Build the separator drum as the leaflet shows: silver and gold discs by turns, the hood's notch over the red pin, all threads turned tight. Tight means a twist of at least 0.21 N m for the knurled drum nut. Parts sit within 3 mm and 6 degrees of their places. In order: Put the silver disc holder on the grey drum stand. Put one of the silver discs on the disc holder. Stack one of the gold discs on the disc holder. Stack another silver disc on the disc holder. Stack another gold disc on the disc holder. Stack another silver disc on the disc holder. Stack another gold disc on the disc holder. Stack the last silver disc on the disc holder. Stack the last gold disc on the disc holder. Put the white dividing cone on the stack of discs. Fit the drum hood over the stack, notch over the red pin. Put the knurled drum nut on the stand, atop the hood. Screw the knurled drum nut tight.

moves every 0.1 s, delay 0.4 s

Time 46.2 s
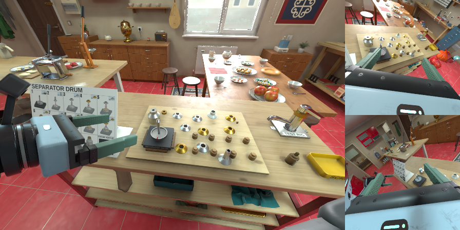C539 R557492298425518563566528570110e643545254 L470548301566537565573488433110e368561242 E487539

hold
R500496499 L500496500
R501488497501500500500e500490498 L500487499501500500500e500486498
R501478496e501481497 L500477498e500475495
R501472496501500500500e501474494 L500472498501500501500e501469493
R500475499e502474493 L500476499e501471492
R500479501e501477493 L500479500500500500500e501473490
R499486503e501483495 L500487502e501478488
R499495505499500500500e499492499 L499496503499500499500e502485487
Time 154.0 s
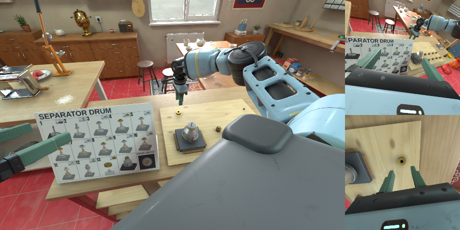C543 R510619401500600500470500596044e556538344 L435549292533537587594488469110e371559190 E462544

R500511501e496501503 L501513499e494521508
R499500502501500501500e497495500 L502503498501500501500e496511506
R498495502e497492499 L502497498e498501502
R499497501
R500501500500500500500 L499501500500500500500
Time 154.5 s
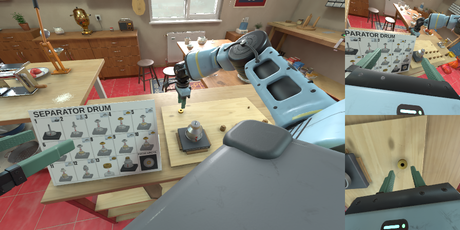C543 R514620395501600499470501595044e556529341 L439550287533538586594487470110e373560188 E462544

hold
hold
hold
hold
hold
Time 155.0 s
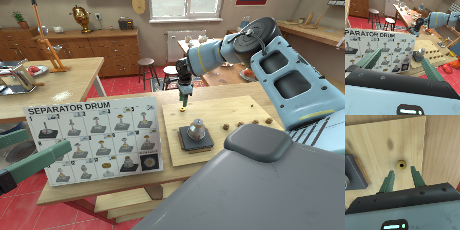C543 R515616394500600500470500595044e556524340 L440547285533537587594488469110e373557187 E462544

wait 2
R500506499
R500513499
R500520499
R500523499
R500520499
R500515499
R500508499
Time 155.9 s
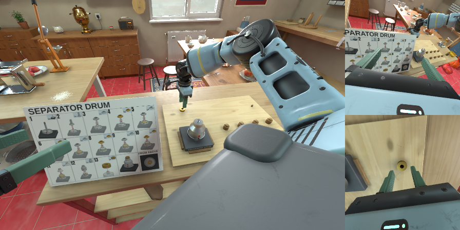C543 R515620394500600500470500596044e555527340 L440547285533537587594488469110e373558187 E462544

hold
hold
hold
hold
R500500500500500500474
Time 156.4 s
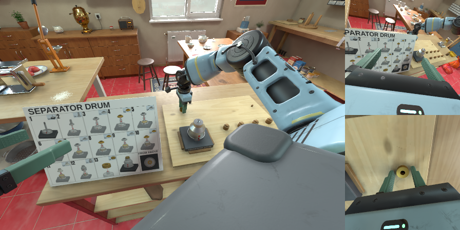C543 R515627393500600500470500595044e553531341 L440547285533537587594488469110e373557187 E462544

hold
hold
hold
hold
hold
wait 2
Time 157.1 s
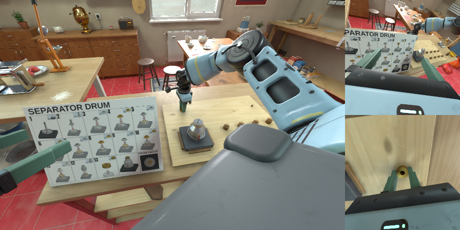C543 R515627393500600500470500595029e553531341 L440547285533537587594488469110e373558187 E462544

R500494500
R500487500
R501475496500499500500 L500500500
R503466489500497500500e518476496
R506464477500492500500e530472492
R509468465499487500500e535471489
R510470459499485500500e537472486
R511471458499484499500
R510470457500484499500
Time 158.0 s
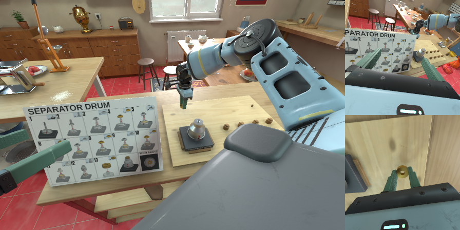C543 R516616390500600501467499594029e562521338 L440547285533537587594488469110e373558187 E462544

R511472457499485500500
R511475455499485500500
R512480454499485499500
R512488455499488499500
R510495460499490500500
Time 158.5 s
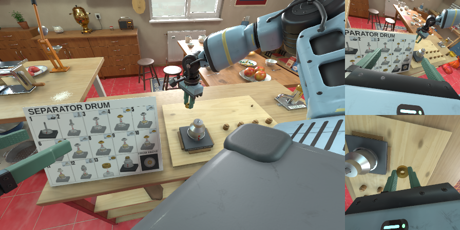C543 R521599368500600501442499581029e580508330 L440547285533537587594488469110e373558187 E462544

R508499471499493500500
R505501482500493500500
R502501491500477499500
R500501497500462499500
R500500500500471500500
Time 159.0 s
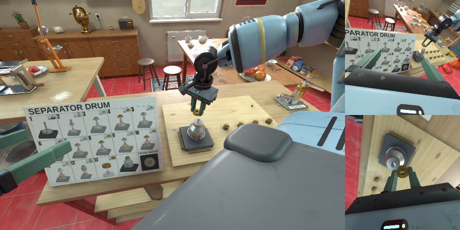C543 R527592346500600500425500566029e594505322 L440547285533537587594488469110e373558187 E462544

hold
hold
hold
hold
R500503500499500500500
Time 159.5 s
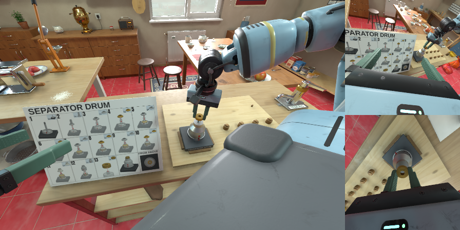C543 R528592343500600500405500531029e596508322 L440547285533537587594488469110e373558187 E462544

R501507500499500501500
R501508500499500501500
R501507500
R500506500
R500506500
hold
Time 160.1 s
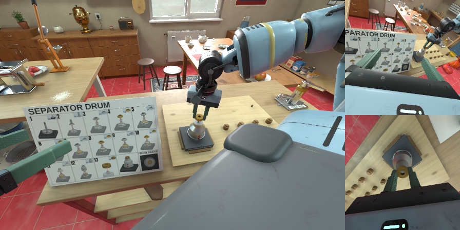C543 R528594343499600499405499531029e596509323 L440547285533537587594488469110e373558187 E462544

R502502501
hold
hold
R502502501500521499500
R502502501499543499500
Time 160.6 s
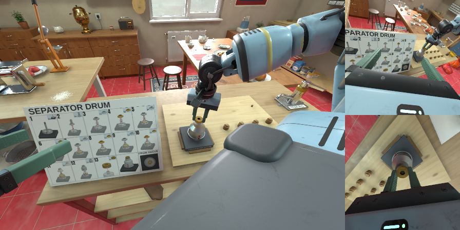C543 R527596343499600499405499531029e596509323 L440547285533537587594488469110e373558187 E462544

R502502501499552499500
R502502501499553499500
R502501501499553499500
R502501501498553499500
R502501501498553499500
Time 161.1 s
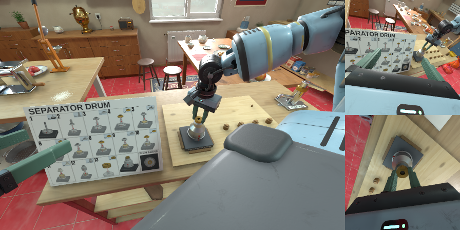C543 R527596343498600499431499572029e594507323 L440547285533537587594488469110e373558187 E462544

R502501501498553499500
R502501501498553499500
R502501501498553499500
R502501501498552499500
R502500501498553499500
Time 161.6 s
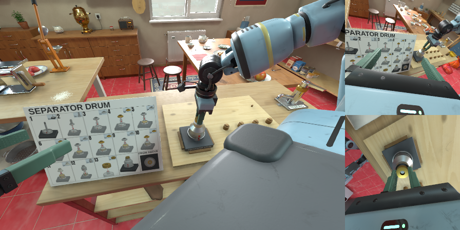C543 R527596343498600499520501598029e590501321 L440547285533537587594488469110e373558187 E462544

R502500501498553499500
R502500501499553499500e492492497
R502500501499553499500e499499500
R502500501499553499500e498498500
R502500501499552499500e499499500
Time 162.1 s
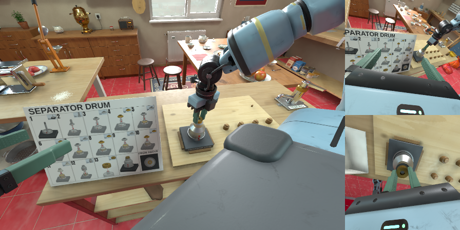C543 R527597343498600499592502540029e583493319 L440547285533537587594488469110e373558187 E462544

R502500501499551499500e501502500
R502500502498550499500e500500500
R502500501498550500500e500500500
R502500501499551499500e496496499
R502500502499551499500
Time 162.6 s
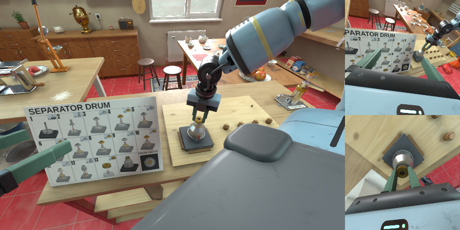C543 R527597343498600500586501448029e583492319 L440547285533537587594488469110e373558187 E462544

R502500502499536499500
R502499502499515499500
hold
hold
R502500501500479499512e518517506
